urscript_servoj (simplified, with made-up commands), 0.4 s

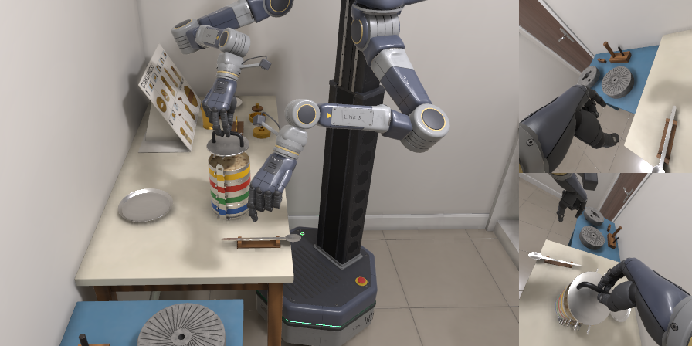R joints 21 70 -84 105 44 -76 53, 447 42 264, -2 2 -100, 86 51 0, 6, tips 15 36 125, 24 55 126, 6 57 125, -10 43 56, -22 42 51. L joints 69 57 -85 100 33 -71 44, 524 318 202, 0 -1 -100, -97 -26 0, 40, tips 15 -9 125, 15 -84 125, 6 -43 74, -10 -40 66, -21 -39 59. Torso joints 695. Base. Camera 1047 1002 883, -49 -67 -56, -80 60 -1
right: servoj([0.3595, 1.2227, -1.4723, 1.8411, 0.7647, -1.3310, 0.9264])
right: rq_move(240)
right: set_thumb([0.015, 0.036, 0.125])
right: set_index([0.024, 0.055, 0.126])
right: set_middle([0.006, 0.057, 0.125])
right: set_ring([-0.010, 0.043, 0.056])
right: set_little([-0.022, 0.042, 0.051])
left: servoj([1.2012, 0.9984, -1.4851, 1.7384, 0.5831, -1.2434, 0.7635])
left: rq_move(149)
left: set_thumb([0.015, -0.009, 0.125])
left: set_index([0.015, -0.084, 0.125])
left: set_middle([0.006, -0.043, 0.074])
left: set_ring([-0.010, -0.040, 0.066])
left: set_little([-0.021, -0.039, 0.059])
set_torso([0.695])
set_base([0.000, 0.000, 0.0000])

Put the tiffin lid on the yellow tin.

right: servoj([0.3704, 1.1664, -1.5402, 1.8213, 0.6927, -1.2771, 0.9381])
right: rq_move(255)
right: set_thumb([0.018, 0.053, 0.118])
right: set_index([0.021, 0.044, 0.121])
right: set_middle([0.006, 0.050, 0.121])
right: set_ring([-0.011, 0.042, 0.056])
right: set_little([-0.021, 0.041, 0.051])
left: servoj([1.2020, 0.9973, -1.4864, 1.7383, 0.5817, -1.2423, 0.7636])
left: set_thumb([0.015, -0.008, 0.125])
left: set_middle([0.007, -0.043, 0.073])
left: set_ring([-0.010, -0.040, 0.065])
set_base([0.000, 0.000, -0.0001])
